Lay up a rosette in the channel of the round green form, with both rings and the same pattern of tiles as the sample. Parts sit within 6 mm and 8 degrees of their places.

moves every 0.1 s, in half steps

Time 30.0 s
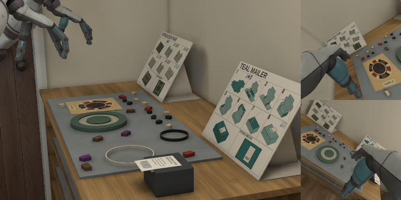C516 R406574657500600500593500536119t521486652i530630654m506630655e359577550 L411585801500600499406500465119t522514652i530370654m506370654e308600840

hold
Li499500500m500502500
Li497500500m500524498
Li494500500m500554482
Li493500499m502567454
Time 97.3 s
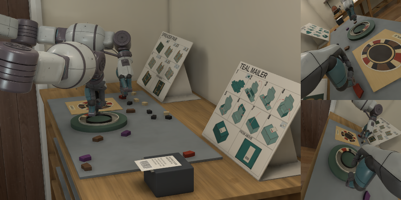C516 R443638691498600500520500598013t524534633i526582635m509554592e407564563 L466644790500600500477500597006t524463633i527426635m509446585e354576816

R505502360500538500500e429486377 L476456451500534500500m500500496
R506500357500540500500e422484382 L468462430502550501500
R506502357500538500500e418484390 L460478416502558501500m500499498
R506500357499538498500e412482398 L462488413504560501500
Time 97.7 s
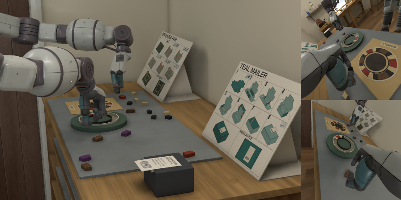C516 R444638663498600501545500589014t524534633i526582635m509554593e392562539 L460637776501600502510498599007t524463633i527426635m509446581e357575816

R507500359498538499500e410482407 L458500416504560501500
R507500359498540501500e408478413 L458500416502560501500
R507500359498538501500e408476422 L458502416502560501500
R506504357499538498500e408476428 L458502416502560501500
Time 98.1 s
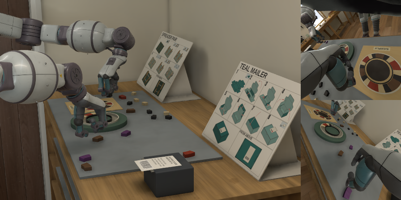C516 R445638634499600501568500574014t524534633i526582635m509554593e373557521 L451637760503600504549495587007t524463633i527426635m509445581e361575812

R506512357499538498500e408478436 L460500416504562501500
R504524362498538501500e415482447 L458502414504562499500
R506526380498534501500e431486461 L460498416502560499500
R505528405498526499500e449490473 L458502416502560499500
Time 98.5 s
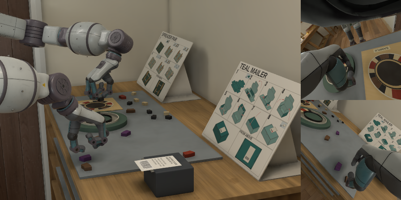C516 R446643608500600501584500555014t524534633i526582635m509554593e356553510 L443637743506600505580492559007t524463633i527426635m509445581e367576807

R503526437498518499500 L459504418502560499500
R504512462499510498500 L461498417501560498500e537486469
R502506483500506500500 L459506418501558498500e542470470
L459514420499558498500e546458471
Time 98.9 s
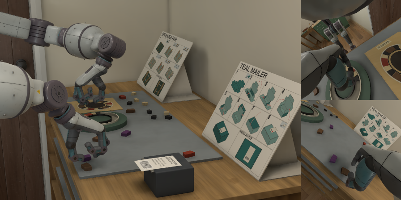C516 R447645601500600501587500548014t524534633i526582635m509554593e351552508 L435638727511599503597489522007t524463633i527426635m509445581e374574801

L464524431499550498500e539476469
L473524445500540500500e529494471
L482520464500526500500e519500478
L488516478500516500500e513494488
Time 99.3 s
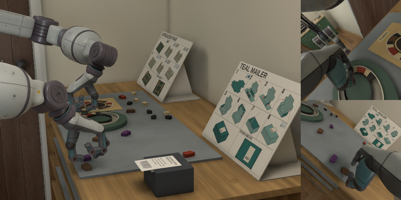C516 R447646601500600500587500548014t524534633i526582635m509554593e351553508 L429643717511599500599489496007t524463633i527426635m509445581e381572795

L495506491e507492496
L499502496498502501500e501496498
hold
R500500500
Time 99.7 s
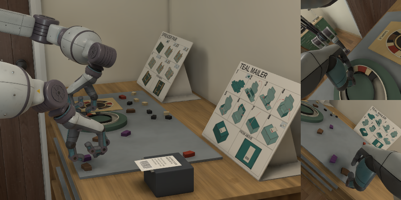C516 R447645601500600500587500548014t524534633i526582635m509554593e351553508 L429643716512599499599488495007t524463633i527426635m509445581e381570795

L498502501500500500500
hold
hold
R498502501 L496500499
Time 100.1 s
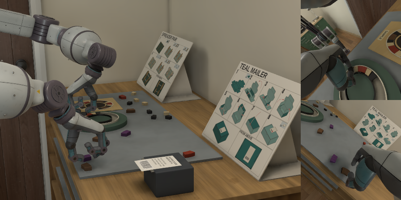C516 R447646601500600500587500548014t524534633i526582635m509554593e351553508 L429643716512599499599488494007t524463633i527426635m509445581e381570795

R497508503 L491504498501500498500
R495510505 L493508498
R495508505 L498510499
R495508505 L500510500
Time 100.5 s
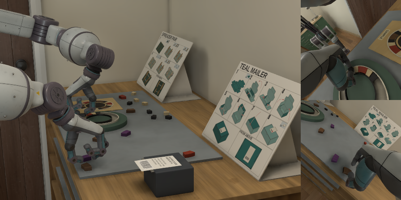C516 R446647602500600500587500548014t524534633i526582635m509554593e351553508 L428644716513599500599487494007t524463633i527426635m509445581e381571795

R495508505 L500512500
R495510504 L498510501
R495510504498500501500 L496506501500502500500
R495512504 L497504503499504504500
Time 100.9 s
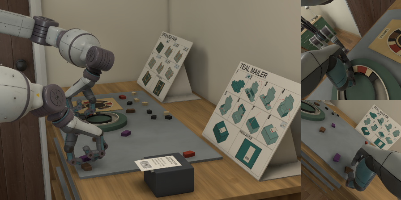C516 R445649603500600500587500548014t524534633i526582635m509554593e352554508 L428646716513599500599487494007t525463633i527426635m509445581e380572795

R497510503 L501506502501504512500
R498512501 L502508501502504516500e519500478
R499510502 L504508501503504518500e523492477
R499508502 L503502503501504512500e519488485
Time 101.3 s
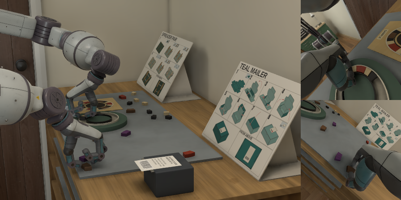C516 R444651604500600500588500548014t524534633i526582635m509554593e352555509 L428648716502600500600498491007t525463634i527426635m509445581e383572792

L502500501
Lt499495498
L500500500500500500500
L500500500
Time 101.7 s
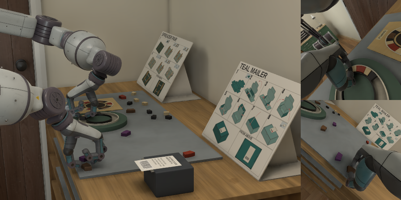C516 R444651604500600500587500548014t524534633i526582635m509554593e352555509 L428647716501600500600499490007t523463634i527426635m509445581e384571791

Rt500502500i500498500 Lt500497499
R499504498500502500500t500505500i500495500 L500502500t501499500i500501500e504492499
Lt501501500i500499500e506486498
Ri500495500 L500502500
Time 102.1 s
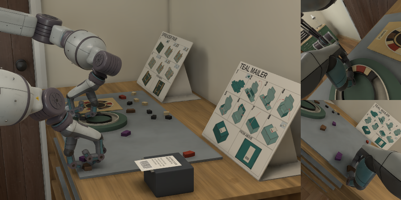C516 R444652603500600500588500548007t524538633i526578635m509554593e352556509 L428647716501600501599499490007t524463634i527426635m509445581e385569791

R500500500502500499500i500495500 L500498500t501502500i500498500
Rt500501500 L500486500t500502500i500498500e505478503
Rt500497500i500499500 L504468501500498500500t500505500i499495500m500500501e508468506
Rt501500499i501499499m500500498 L515454502500490500500t500503500i499494500m500501506e506468507
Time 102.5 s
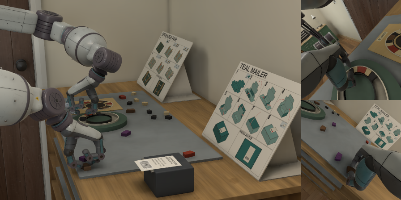C516 R444652603500600500588500548007t524537634i527575635m509554593e352555509 L428643716501600500600499491012t524466633i526422635m509445582e386566791

Rt501501498i501498498m500499496 L526458505501478502500t500501500m500500507
R500500500t501504499i501496499 L552472508500460500500m500500508
R501496502t500504499i500496499m500500496 L569490510500446500500t500499500m500500506
R500482500m500500496 L578504512498438501500e504506493
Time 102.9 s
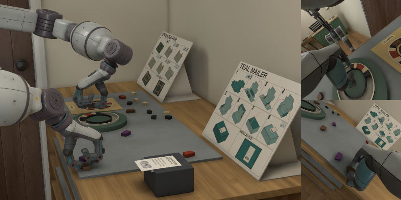C516 R444652604500600500588500548006t524538633i527574635m509554588e352556508 L439639718500600501598500520014t524466634i526418635m509446591e387564791

R502462506m500500496 L580502511498436501500m500500502
R502448522500496500500m500500496 L580500511499436498500m500500501
R502446551498490501500m500500496 L577502510499438498500m500500501
R502450591497484503500 L578504512499438498500
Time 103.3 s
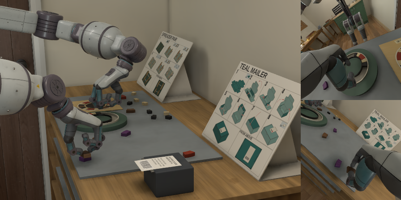C516 R444642610500600500586500551006t524538633i527574635m509554583e353554509 L454639720499600501580500560014t524466634i526418635m509446592e387566789

R505458625497478503500m500501498e583514546 L582502513499438498500
R508476641497476503500e599520560 L582502513499436498500
R506492642499474502500e600526570 L582502511499436498500
R503500640499476504500e600528578 L580502511501438498500
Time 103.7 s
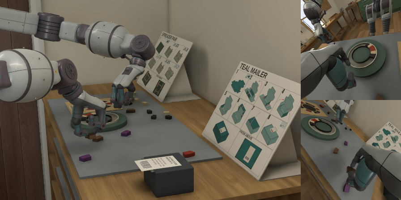C516 R445638637498600498576503565006t524538633i527574635m509555581e371558520 L471639722498600500548501588014t524466634i526418635m509446593e388567787

R503500640499476502500e599526587 L577500510501438498500
R505498640497476503500e596522594 L577500510501438496500
R505500640497474503500e592520599 L578504512499436496500
R506500642499474502500e587518605 L580504511499436496500
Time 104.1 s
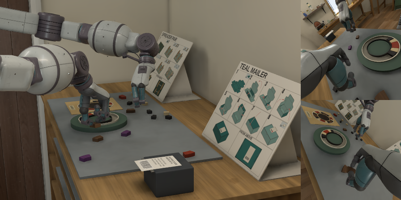C516 R446637665496600495563506577006t524538633i527574635m509555581e391562538 L486639724498600500506500600014t524466634i526418635m509446593e389567786

R503502640498476501500e582516610 L580504511499436496500
R505498640498476501500e576512616 L579500509501438496500
R505498638498476501500e570508620 L578502512501438498500
R505498640496474501500e564506626 L579508509501438498500
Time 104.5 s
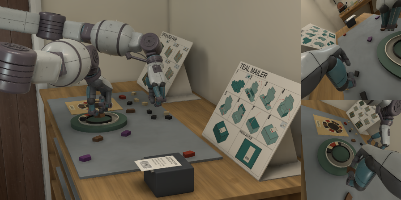C516 R447637693496600492550509586006t524538633i527574635m509555581e407565561 L502639726498600500464499593014t524466634i526418635m509446593e391566783

R503504638496476501500e556508630 L575518510501440496500
R506512642498476501500e547510634 L566524507501448496500
R506524633498476501500e536514629 L550524509501460496500
R502530613498480501500e523518614 L532524502501472498500
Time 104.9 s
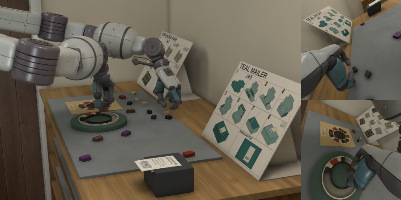C516 R448641720496599489534512593006t524538633i527574635m509555581e417566588 L514644728498600499436499577014t524466634i526418635m509446593e394566779

R501526587500484500500e512516590 L519514503501484498500
R501520556500490500500 L510504499
R500514531500494500500 L501502498501498498500
R501510512
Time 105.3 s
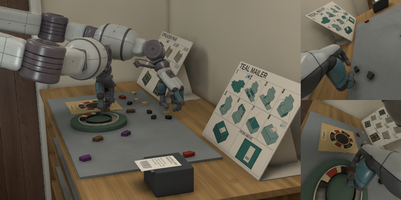C516 R448644731496599488527513595006t524538633i527574635m509555581e419569603 L515645728499600500432500573014t524466634i526418635m509446593e395566777

hold
hold
R499500498
hold
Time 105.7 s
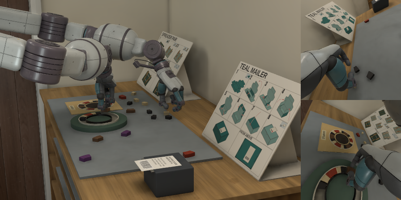C516 R449645731496599488528513595006t524538633i527574635m509555581e418569603 L516645728499600500432500573014t524466634i526418635m509446593e394566778

hold
R500498500501500502500 L500500500
R500500500503502510500 L499504498500498500500
R499502498503504518500 L498506494500496500500
R501504498504504522500 L496508493500496500500
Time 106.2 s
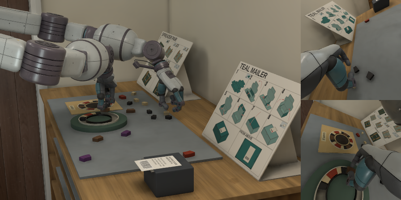C516 R448645731490599489528513595006t524538633i527574635m509555581e418570603 L515646727499600500431500573014t524466634i526418635m509446593e394567778

R501500498503502520500 L496506493500496500500
R500502500502502514500 L496506495
R498502501 L496506493500496500500
R500506500 L496506495499496498500
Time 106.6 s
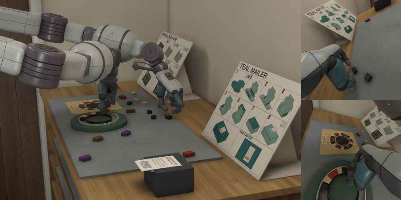C516 R448645731480598491528514595006t524538633i527574635m509555581e418573604 L515647726499600500429500571014t524466634i526418635m509446593e394567779

R500510500 L496506495499496498500
R501510502 L498508494
R499506504502498499500 L498510492500498500500
R499504502508496498500 L498510494500496500500
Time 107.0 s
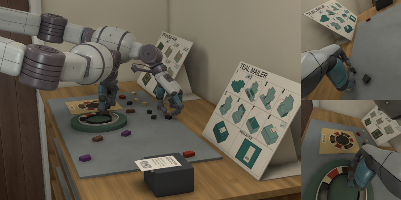C516 R448646731481598491528514595006t524538633i527574635m509555581e417574604 L514648725500600500428500569014t524466634i526418635m509446593e393567779

R498506499513496496500 L497510497
R496508495517496495500 L497510497
R498506494515498496500 L499508496
R499504496510498497500
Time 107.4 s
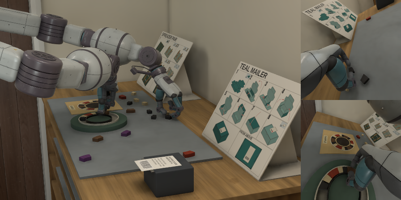C516 R448648731484599500526504597006t524538633i527574635m509555581e415578599 L514650724500600500427500568014t524466634i526418635m509446593e393568779

hold
L501502502500498500500
hold
hold
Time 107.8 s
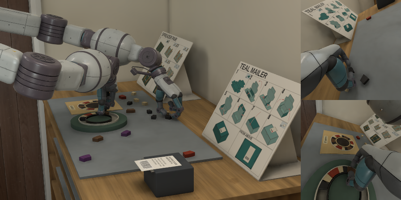C516 R447648731484599502525502597006t524538633i527575635m509555581e415579598 L514651724500600500426500568014t524466634i526418635m509446593e393568779

Rm500500499
R500500500t500502499i500498499 Lt500496500i500503501
Rt500499500i500499500m500500501 L498502501501502502500t500495500i501504501
R500502500i500501500m500500501 Li501505501
R500498500t500499500 Lt500497500i501505500
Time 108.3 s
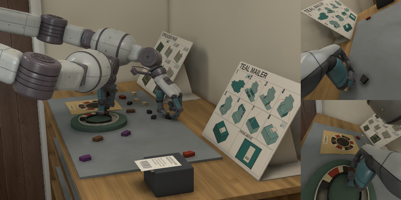C516 R447648731484599502525502597007t524537633i527574636m509555582e415579598 L513651724499600500427500568008t524462634i527422636m509446593e393568779

R500486500t500498500i500503500e505488496 Li500506500
R499472498502502499500t500496500i499506500m500499504e506480492 Lt500503500i500503500
R499460490502510499500i499507500m500500507 Lt500501499i500502499m500500499
R497460476500520500500t500498500i499505500m500500508 Lt500499498i500502498m500500496
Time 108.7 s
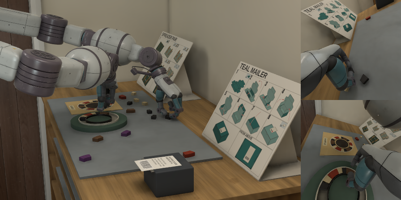C516 R447644730484599503528502596013t524534633i526580635m509554585e415575596 L514651724499600500427500568007t524463634i527426636m509446593e393568779

R496472455499536498500m500500507 Lt500496498i501504498
R495488435499552496500t500501500 L499498498m500500496
R492500425499562496500 L499482498m500500496
R492500425497564497500m500500501 L498464499m500500496
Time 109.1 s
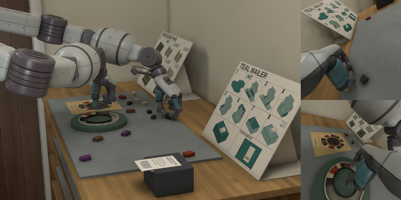C516 R447640719488599507557501582014t524534633i526582636m509554592e413574582 L513650724499600500427499568007t524463633i527426636m509446587e393568779

R494500427497564497500 L490448501500508500500m500500496
R495500429495562497500 L475448501501518502500m500500496
R492504427495562497500e477524463 L451456503502536501500
R493502429495564497500e480520472 L430466503503550503500m500499497
